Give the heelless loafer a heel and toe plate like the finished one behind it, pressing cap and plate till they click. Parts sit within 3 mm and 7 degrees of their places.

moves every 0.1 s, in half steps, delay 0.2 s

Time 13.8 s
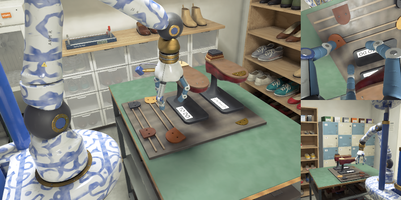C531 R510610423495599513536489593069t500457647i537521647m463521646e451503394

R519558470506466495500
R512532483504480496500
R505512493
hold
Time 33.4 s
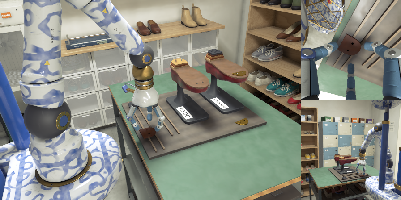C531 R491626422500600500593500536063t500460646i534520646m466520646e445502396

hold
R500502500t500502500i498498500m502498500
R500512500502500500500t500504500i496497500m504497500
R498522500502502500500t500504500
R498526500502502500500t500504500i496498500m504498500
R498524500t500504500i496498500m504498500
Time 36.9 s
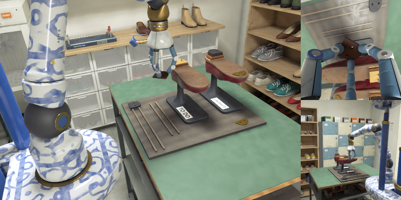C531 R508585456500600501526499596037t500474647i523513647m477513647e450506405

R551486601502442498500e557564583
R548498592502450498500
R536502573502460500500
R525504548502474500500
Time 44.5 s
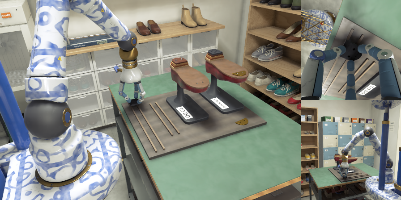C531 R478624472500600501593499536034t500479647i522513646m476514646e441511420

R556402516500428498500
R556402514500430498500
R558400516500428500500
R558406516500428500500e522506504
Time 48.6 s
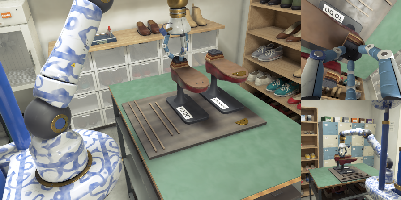C531 R524584475501600501467499595034t500479646i522514646m475515646e465518419

Rt500529484i466479477m536479478
Rt500502501i489493498m512493498
R498496500t500464507i523512506m479512506
Rt500445502i544525502m459524502
Rt500446498i546527499
Rt500472495i531518494m470518494
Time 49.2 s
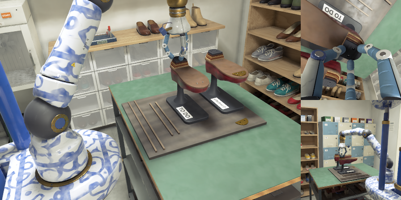C531 R524584476501600501467499594056t500462652i530517651m468518651e465518419

Rt500488496
Rt500494498
Rt500495498
R500494500t500510499i497498499m503498499
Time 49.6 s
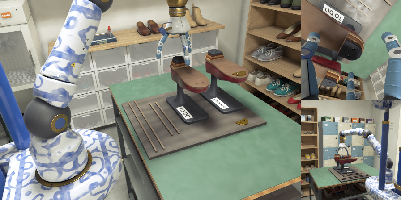C531 R524584475501600501467500594142t500420648i569540647m431540648e465518419

R500484500t500515500i491495500m509495500
R500470500i490494500m509494500
R500460500t500507500i491495500m509494500
R505462491t500505501i489494502m511494502
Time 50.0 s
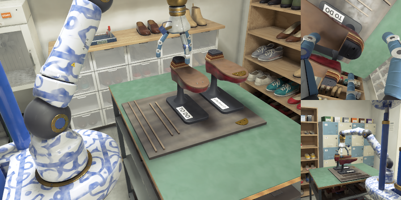C531 R524582475501600501467500594129t500430647i564537647m436537647e465518419

R518480476t500494500i500500499m499500500
R538494454t500498499i500500499m500500499
R559500430500502502500t500501499
R571500410500504502500t500516501i481489500m518490500
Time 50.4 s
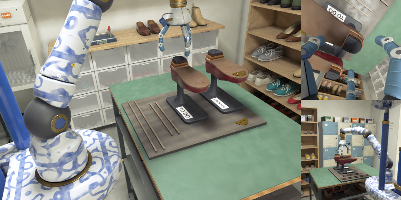C531 R526576472501600501467500594117t500431647i556532647m443533648e467517416

R580500399t500502500i500501500m500500499e529502473
R582500397498502500500i504502500
R582500397498504500500m492505499
R584510397
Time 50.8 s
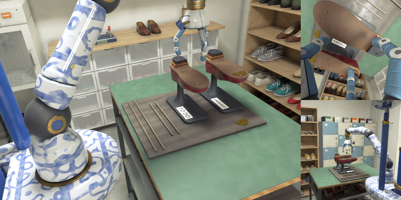C531 R541576454500600501469499595103t500439647i550529647m449529647e473518411

R580524399500504500500
R573548408
R564574419498504498500
R555594430
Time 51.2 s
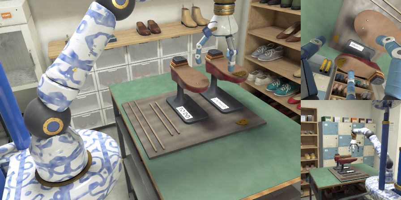C531 R558579432499600501472499596115t500435647i557532647m444533647e484523404

R550606439498504500500
R544612453
R538620474500504500500
R524616504
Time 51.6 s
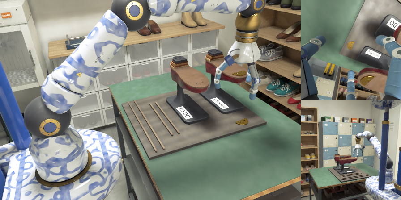C531 R570599418499600500474500597115t500435647i557532647m444533647e493530401

R508606539500504498500
R496586559
R493558553498502498500e504530538
R495532533
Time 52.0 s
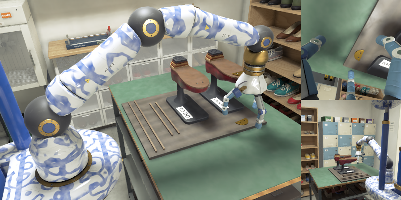C531 R574622421498600500476500597115t500435647i557532647m444533647e498540404

R498512516
hold
hold
hold
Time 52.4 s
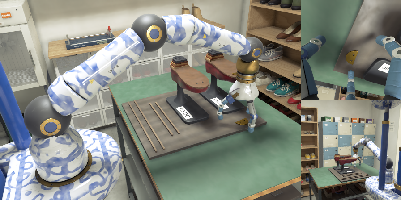C531 R573628427499600499477501597115t500435647i557532647m444533647e498542408

hold
R500510498
R500520496
R500526498
R500522498
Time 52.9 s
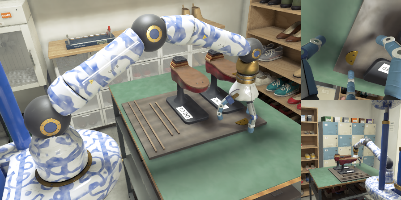C531 R573630426499600499477501597115t500435647i557532647m444533647e499543408

R491512493
R483504488
R476498484
R474500485
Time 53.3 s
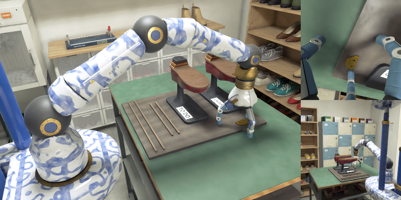C531 R571633425499600499477501597115t500435647i557532647m443533647e498542408

R474500485500500502500
R478498486
R487494493
R498490498
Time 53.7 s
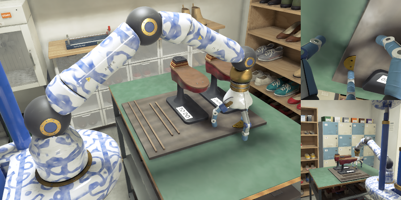C531 R566633422499600499477501597115t500435647i557532647m443533646e495536406

R502480502
R506470501
R504476502
hold
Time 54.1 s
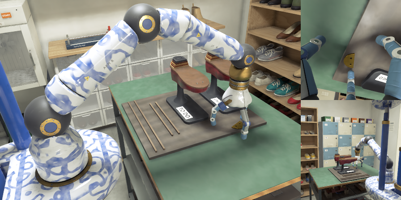C531 R566630422499600499477501597115t500435647i557532647m443533646e495535406

hold
hold
R502502502500508500500t500509500i496498500m505497500
R505504506500514500500t500514500i491495500m510494500
R507504505500518500500i490495500m511494500
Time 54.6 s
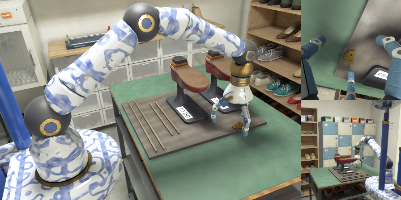C531 R567628422499600499477501597115t500435647i557532647m443533646e495535406

R509502505500518498500i490495500m511494500
R509502505500518498500i490494500m511494500
R507504505502518500500t500502500i490494499m510494497
R507504505502518500500t500505500i490494494m510494492
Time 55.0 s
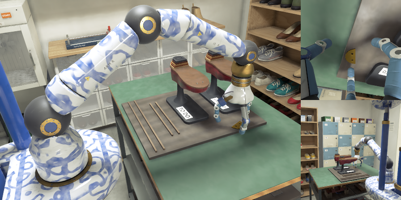C531 R568629423499600499490501599088t500448647i546527647m456526646e495537407

R507504505500518500500t500507500i490494490m510494488
R507504505500518498500t500511494i489494487m510494489
R509504505500520498500t500512490i490494491m505497494
R509504505500518500500t500511488i497498496m504498498
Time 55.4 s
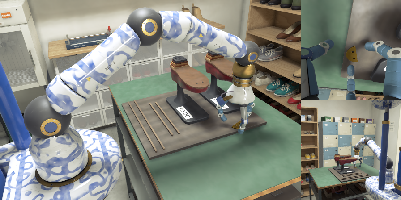C531 R569630424499600500503500600063t500454646i532518639m470518637e496539408

R507504505500518500500t500511491i497498498m503498499
R507504505502518500500t500508498i495497498m505497498
R506502503502518500500t500509501i483491491m515491491
R508504503500518500500t500495502i500500501m500499500
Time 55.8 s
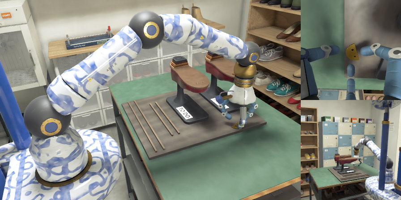C531 R571631426499600500517500599043t500470633i525514633m475515633e497541409

R507504505500518500500t500497498i504502502m497502502
R507504505500516500500t500498497
R504502504500512500500t500503498
R504500502500508500500
